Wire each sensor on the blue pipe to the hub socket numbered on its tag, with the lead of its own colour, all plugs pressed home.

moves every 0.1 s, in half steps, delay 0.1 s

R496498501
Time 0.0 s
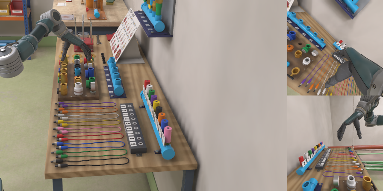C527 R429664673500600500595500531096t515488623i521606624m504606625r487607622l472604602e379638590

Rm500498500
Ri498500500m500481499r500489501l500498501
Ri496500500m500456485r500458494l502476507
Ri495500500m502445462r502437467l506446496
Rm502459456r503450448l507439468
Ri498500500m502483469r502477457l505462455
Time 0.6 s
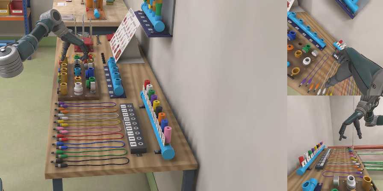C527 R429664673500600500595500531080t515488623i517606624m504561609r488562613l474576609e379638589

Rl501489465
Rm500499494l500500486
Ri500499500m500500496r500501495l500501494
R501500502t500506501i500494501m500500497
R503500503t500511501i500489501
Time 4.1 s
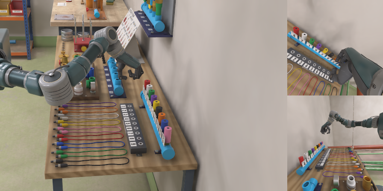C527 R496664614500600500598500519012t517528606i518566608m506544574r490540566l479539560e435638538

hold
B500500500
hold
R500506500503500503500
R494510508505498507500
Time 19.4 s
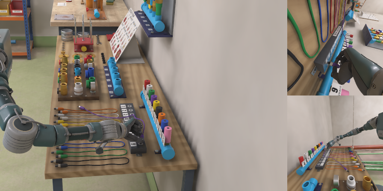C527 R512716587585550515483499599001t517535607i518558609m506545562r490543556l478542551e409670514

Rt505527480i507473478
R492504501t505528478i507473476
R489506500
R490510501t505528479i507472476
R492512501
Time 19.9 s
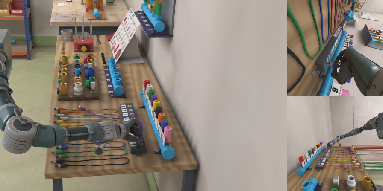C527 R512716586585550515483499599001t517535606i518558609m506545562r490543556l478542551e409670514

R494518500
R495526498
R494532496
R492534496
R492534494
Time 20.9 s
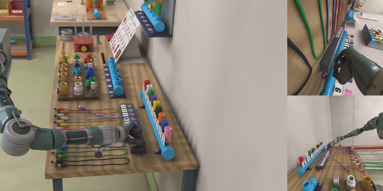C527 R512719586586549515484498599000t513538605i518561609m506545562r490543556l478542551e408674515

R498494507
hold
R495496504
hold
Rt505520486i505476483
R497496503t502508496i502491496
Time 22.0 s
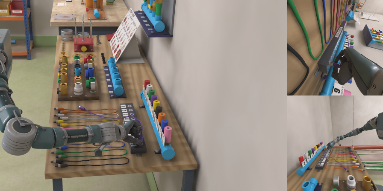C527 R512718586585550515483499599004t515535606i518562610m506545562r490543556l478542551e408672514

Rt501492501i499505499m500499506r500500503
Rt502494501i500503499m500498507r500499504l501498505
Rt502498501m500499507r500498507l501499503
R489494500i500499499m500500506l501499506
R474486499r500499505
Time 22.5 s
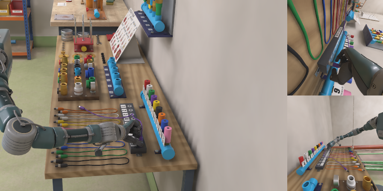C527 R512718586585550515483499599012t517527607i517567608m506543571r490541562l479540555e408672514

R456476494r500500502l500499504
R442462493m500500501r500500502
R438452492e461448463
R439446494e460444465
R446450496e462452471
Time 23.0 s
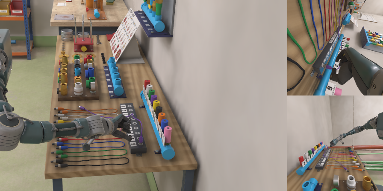C527 R499710584585550515484499599011t517528607i517566608m506543574r490540566l478539560e401663507

R454458497e467462478
R470472498
R485486501
hold
hold
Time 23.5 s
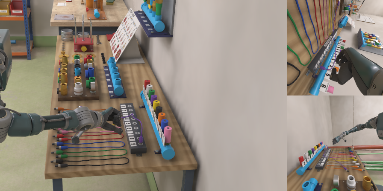C527 R491702582585550515483499599011t517528607i517566608m506543574r490540566l478539560e394654502

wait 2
R498498505
R497500510503500501500
R493502517505498507500
R490506527508498512500
R488508538510500518500
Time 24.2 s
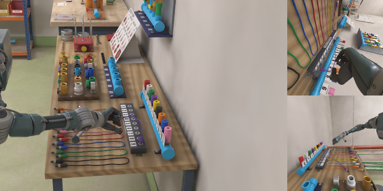C527 R490703584583553517483496598011t517528607i517566608m506543574r490540566l478539560e395655502

R484512546512500523500
R481510555516500526500
R477514561517500530500
R473514569516500535500e531526521
R470514572517502541500e531528523
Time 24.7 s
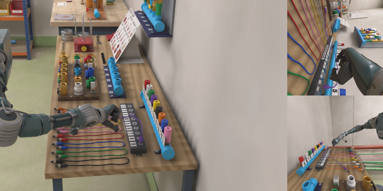C527 R485707598569568525485479597011t517528607i517566608m506543574r490540566l478539560e401658505

R466514578516502545500e535528526
R463512581514502546500
R459512582513504548500
R456508581511506549500
R454506580509508550500e539524539
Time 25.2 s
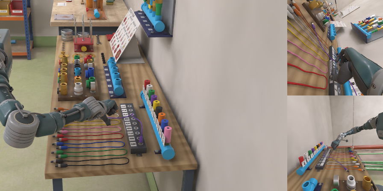C527 R474712618536587534500464593011t517528607i517566608m506543574r490540566l478539560e411664513

R454504580505508551500
R455504577503510550500
R456502575500512547500
R457498570497514546500
R459496565494514544500e535512545
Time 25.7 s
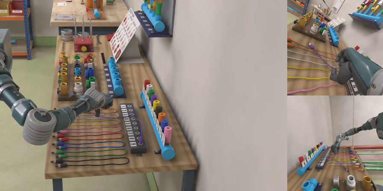C527 R461713638498594534525468591011t517528607i517566608m506543574r490540566l478539560e422669525

R462496560493514541500e530514544
R465496557493516534500
R467496552492516531500
R470496547493516528500
R476496540493516524500
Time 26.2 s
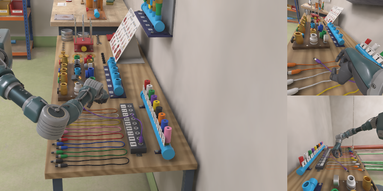C527 R451712653471591530545486588011t517528607i517566608m506543574r490540566l478539560e431671537

R478494535494514519500
R483496529493512517500
R485496524496510512500
R489498517496506508500
R491498510498504505500
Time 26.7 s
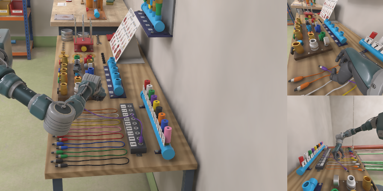C527 R446711661460587529556498583011t517528607i517566608m506543574r490540566l478539560e435672545

Re503494503
hold
hold
R499500503
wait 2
R498500501
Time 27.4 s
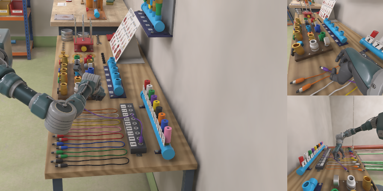C527 R446711661459586529557500582011t517528607i517566608m506543574r490540566l478539560e436671546

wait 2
R488518508500502500500
R477534514500506500500
R472544516500506500500
R471544514499506498500
R472546516499506498500
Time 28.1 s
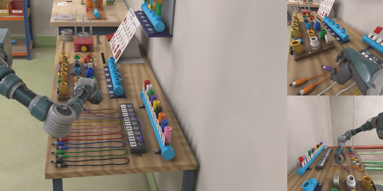C527 R442718664460586530560500580011t517528607i517566608m506543574r490540566l478539560e435675547

R474544516500506500500
R477542514
R481538513
R490522508
hold
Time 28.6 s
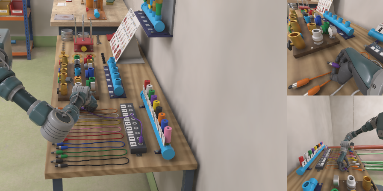C527 R436729667461586532562500578011t517528606i517566608m506543574r490540566l478539560e432683550

hold
hold
hold
Rt500502500i500498500
R496502501t501504500i501495500
Rt500504500
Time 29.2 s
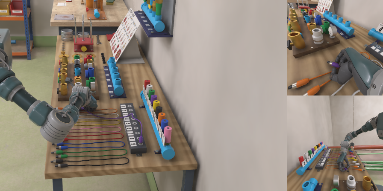C527 R436729667461586532562500578011t517528606i517566608m506543574r490540566l478539560e431684550

Rt500504500i501495500
R499502503i500495500
Ri500495500
Rt499498500i500495500
Rt500507497i501492496m500500499r500500499l500500499
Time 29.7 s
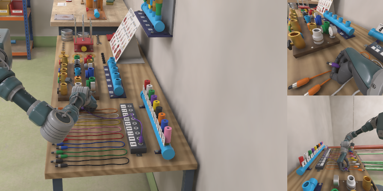C527 R436729667461586532562500578005t518531606i518558608m506543574r490540566l478539560e431684550

Rt501517492i503485490m500500497r500500497l501500498
Rt503526486i505479484l501501497
Rm500500497r500500497
Rt502524485m500500497r500500497l501500497
Ri505478484m500500497r500500497l500500498
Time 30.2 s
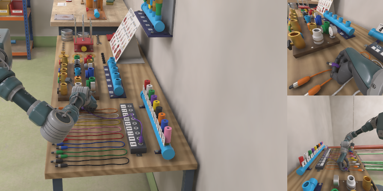C527 R436729667461586532562500578001t518533606i519556608m506543570r490540563l479540557e431684550

Rt502524485m500500497r500500497l500500498
Rm500500497r500500497l500500498
hold
Rt503524484i506477483m500500497r500501497l500501498
hold
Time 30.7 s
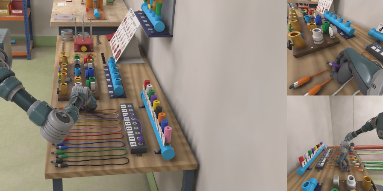C527 R436729667461586532562500578001t518534606i518557608m506543566r491540559l479539553e431684550

R500490500499500498500t503528480i506474478m500501498
R503466501499500496500t503529479i507473477r499501499l500501499e512478498
R513440500497496491500m500501499
R526420495495492479500m500501499r499501499l500501499
R538412493492488471500r500501499
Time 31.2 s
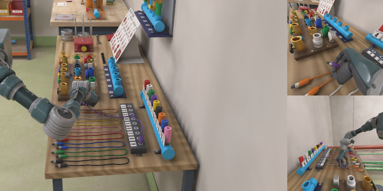C527 R439721667465589529561498579001t518535606i518557608m506544563r490542557l478541551e434680550

R543414491491486467500
R543416491491484467500
R543418491490486465500e522432501
R543418491490486465500
R546420492491486467500
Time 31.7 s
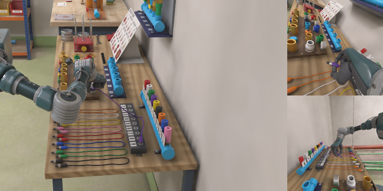C527 R451699664491598519548487587001t518535606i518557609m506545563r490543556l478542551e440663550

R552426490491486467500
R561436487492484465500
R572444483492486465500
R581452482491486467500
R584456481491486467500
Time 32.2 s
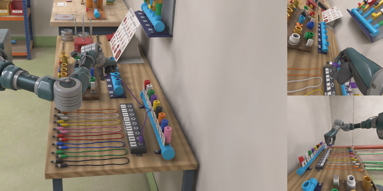C527 R470681660520597512531482593001t518535606i518557609m506545563r490543556l478542551e442650550

R586458480490486465500e500470494
R588458480492486465500
R588458480492486465500
R588458480490486465500
R588460480490486465500
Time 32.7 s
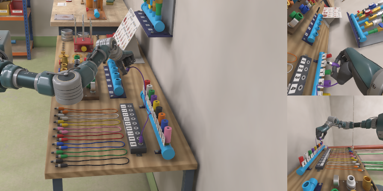C527 R495670654547588509513483598001t518535606i518557609m506545563r490543556l478542551e443644550

R588458480492486465500e502490506
R588458478492486465500e503488509
R584466479490486465500
R578482481490484465500
R562508484490486465500
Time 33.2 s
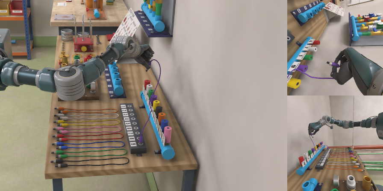C527 R520660649571570511495490599001t518535606i518557609m506545563r490543556l478542551e444641552

R535554490491488469500
R509588495493488473500
R495602498495490479500e490554482
R491594499497494484500
R492574501499498490500
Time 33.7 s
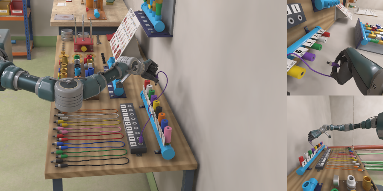C527 R527677646584552515483498599001t518535606i518557609m506545563r490543556l478542551e443651551

R494548502
R494520502
hold
hold
hold
hold
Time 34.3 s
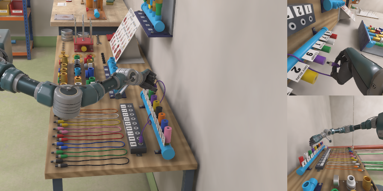C527 R526685646586550515483499599001t518535606i518557609m506545563r490543556l478542551e441657550

hold
R496498501
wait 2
R491504499
R486510496
R487512498
R494510500
R499506504
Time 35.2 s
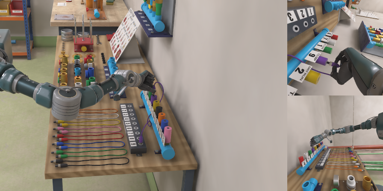C527 R525687645586549515483499599001t518535606i518557609m506545563r490543556l478542551e441658548

R502502506
R505500507
R504502505
R497504503
R493504498
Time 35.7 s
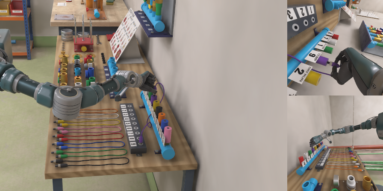C527 R526688646585550515483499599001t518535606i518557609m506545563r490543556l478542551e441659550

R493504498
hold
hold
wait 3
R494504500
R494508500
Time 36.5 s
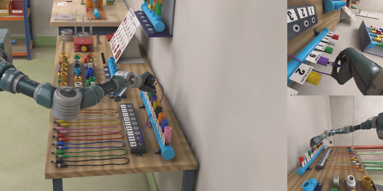C527 R526688646586549516483498599001t517535606i518558609m506545563r490543556l478542551e441659549

R494510500
R496516499
R495522498
R494528496
R495536493
